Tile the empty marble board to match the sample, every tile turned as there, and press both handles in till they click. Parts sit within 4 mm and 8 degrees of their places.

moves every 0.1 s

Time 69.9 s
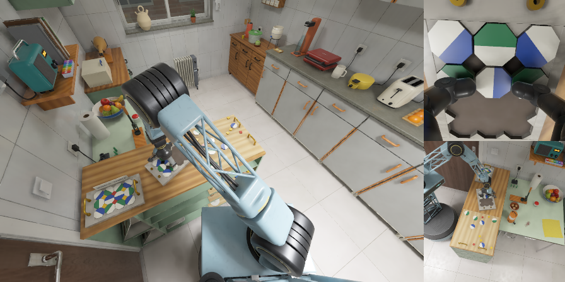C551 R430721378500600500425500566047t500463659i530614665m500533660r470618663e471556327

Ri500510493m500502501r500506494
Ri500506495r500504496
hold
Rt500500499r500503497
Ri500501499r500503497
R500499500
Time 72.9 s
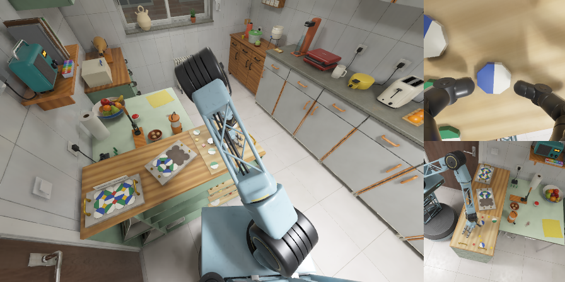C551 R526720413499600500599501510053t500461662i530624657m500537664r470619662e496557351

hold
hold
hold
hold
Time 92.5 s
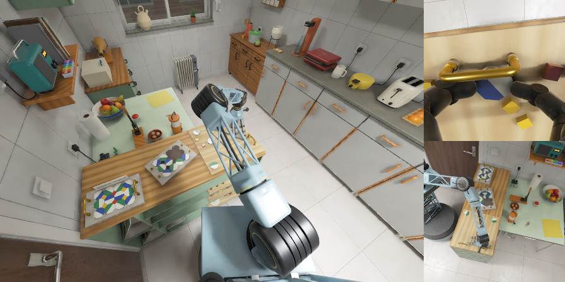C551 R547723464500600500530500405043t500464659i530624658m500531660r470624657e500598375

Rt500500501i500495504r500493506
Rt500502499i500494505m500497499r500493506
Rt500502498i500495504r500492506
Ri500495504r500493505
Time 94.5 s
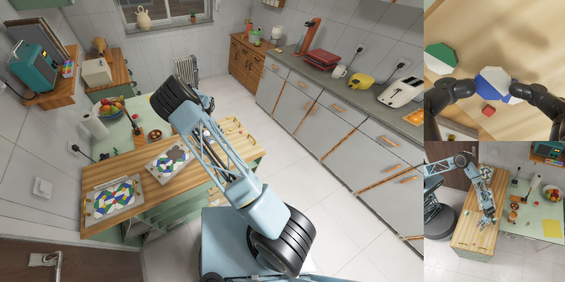C551 R491715435500600500599500485043t500463658i530608670m500530660r470606671e475573347

R443500470499469500500
R443499471499468500500
R443499471499468501500
R444500470500469501500
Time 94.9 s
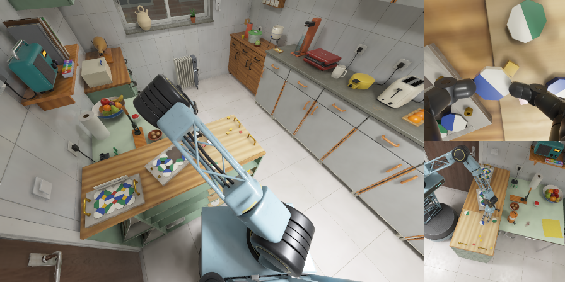C551 R466714422500600500594500534043t500463658i530608670m500530660r470606671e469568337

R444501470500469500500e485495477
R446503471500470500500e484499479
R453506475500474500500
R464509481500480501500
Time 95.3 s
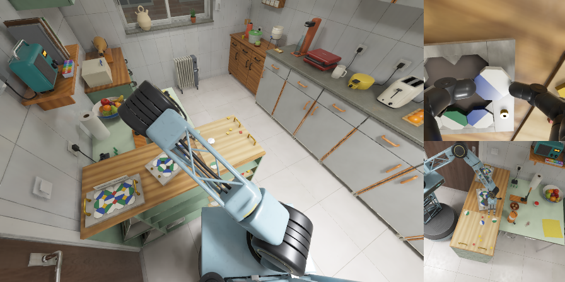C551 R446716411501600500574499567043t500463658i530608670m500530660r470606671e463567328

R476508487499487501500
R485506492499492501500
R493503496500496501500
hold
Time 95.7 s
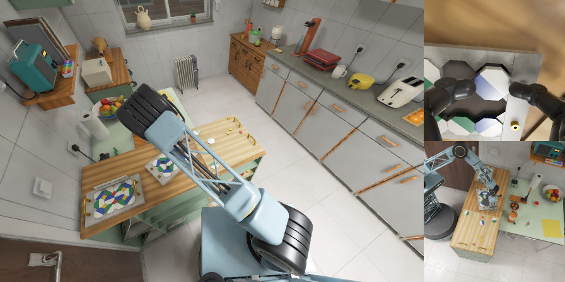C551 R438719407500600500564500577043t500463658i530608670m500530660r470606671e461569327

hold
R500499501500500500500
hold
R500500500500501500500
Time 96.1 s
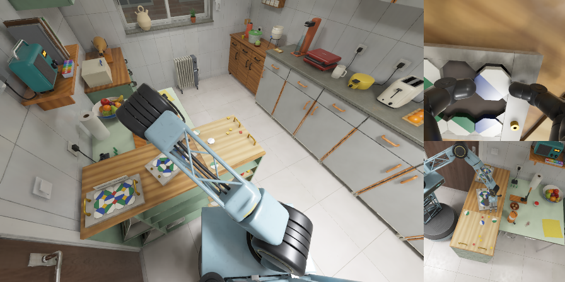C551 R438719407500600500564500577043t500463658i530608670m500530660r470606671e461569327

R500502500500502500500
R500503500i500501499m500496498r500502499
R500502500
R500502500r500503498
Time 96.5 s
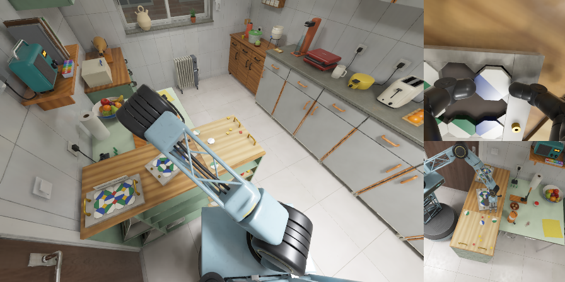C551 R438720407500600500565500576043t500463659i530608669m500530660r470607670e461570327

Rm500497498
R500502500t500502499
hold
R501501501
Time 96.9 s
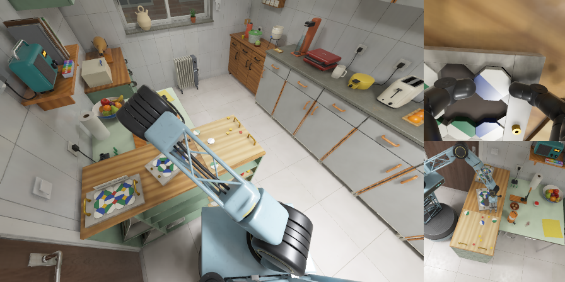C551 R438721407500600500565500576043t500463658i530609669m500530659r470609669e460570328

Rm500498499r500501500
Rt500501500m500499500r500501500
R500500500t500500501m500501500r500499500
Rt500499500
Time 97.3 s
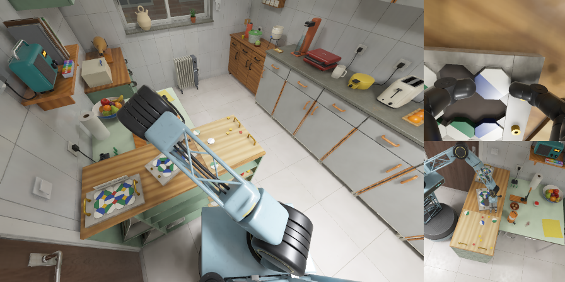C551 R438721408500600500565500576043t500463659i530609669m500530659r470609669e461571328

Rt500499501m500502500r500499500
Rt500498503i500507495m500505502r500508495
Rt500499501i500511492r500512492
Rt500500499i500512491r500513491
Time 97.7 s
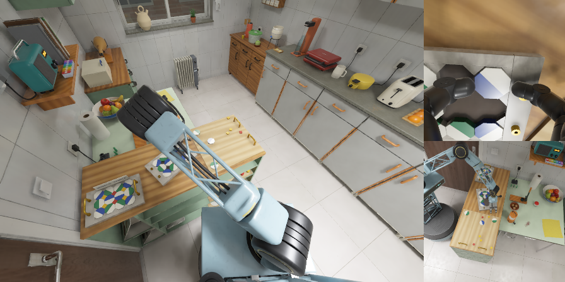C551 R438721408500600500565500576049t500462660i530616664m500534661r470616664e461571328

Ri500509493r500509493
Rt500501499i500506495r500505495
Rr500502498
Ri500502498r500504496
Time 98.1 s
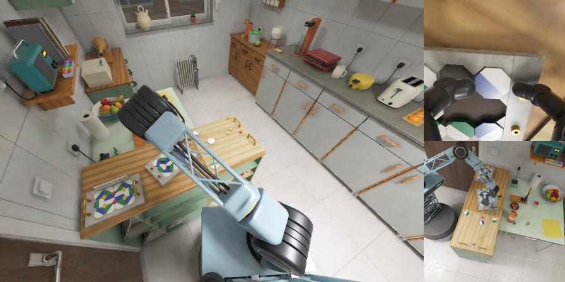C551 R438721408500600500565500576049t500463659i530623658m500535661r470620661e461571328

Rr500505496
R500499500i500501499
R500494500
R501489500t500498503m500502503r500501499
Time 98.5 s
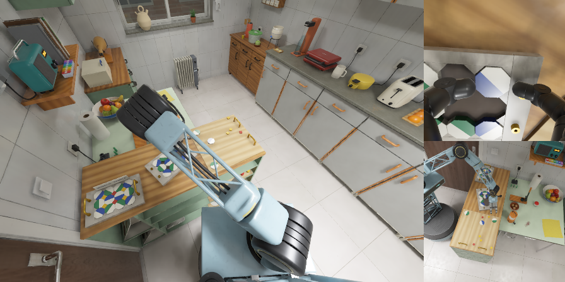C551 R438719407500600500565500576049t500463659i530624657m500535661r470625657e461570328

R504484503500496500500
R507481508500491500500m500502502
R513484515500484500500
R519489520500478500500t500500499
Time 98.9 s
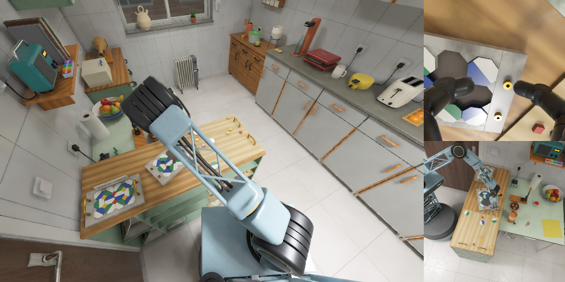C551 R441713411500600500554500584053t500461662i530624657m500537664r470624657e465565329

R523494526500472500500t500500499e520497522
R526498529500467500500t500500499
R528500530500466500500
R528500531500466500500
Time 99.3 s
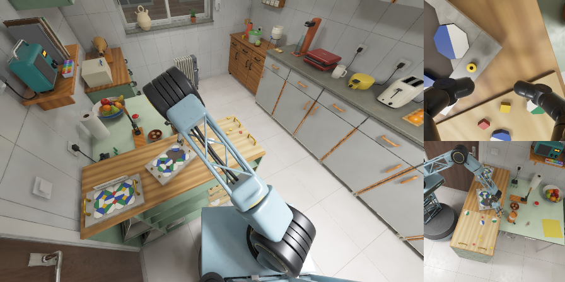C551 R453712425500600500503500600053t500461661i530625657m500537664r470625657e475564340

R528500530500466500500
R527501530501466500500
R527507531501466500500
R527513529500468500500
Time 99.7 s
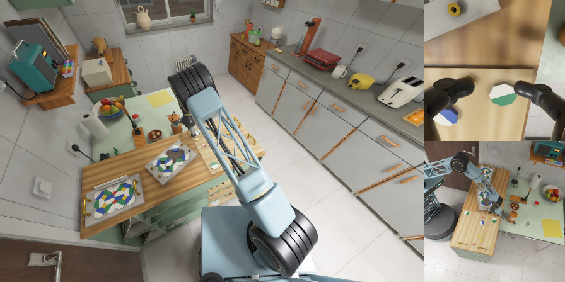C551 R465714438500600500452500588053t500461661i530625657m500537664r470625657e488567353

R523515525500473500500
R518514519500478500500
R512510513501485500500
R507507508501492500500
